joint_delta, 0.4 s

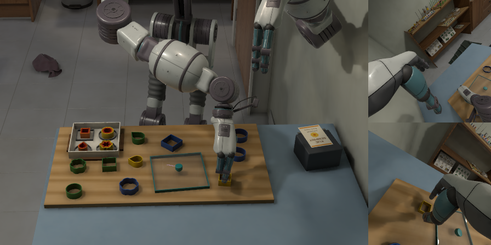R joints 81 -11 -97 61 -145 66 -102, 710 358 846, -1 0 -100, 99 15 -1, 31, tips 21 22 153, 21 93 155, 9 54 93. L joints 66 48 -12 101 51 -103 17, 714 441 1279, 0 0 -100, -100 0 0, 119, tips 21 13 152, 30 -130 154, 6 -130 154. Torso joints 540. Base. Camera 2160 613 2077, -79 -21 -58, -27 96 1

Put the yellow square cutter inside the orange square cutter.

R494501497496495489502501t500500500i500500500m500500500 L500500500499500500500500 B500500500
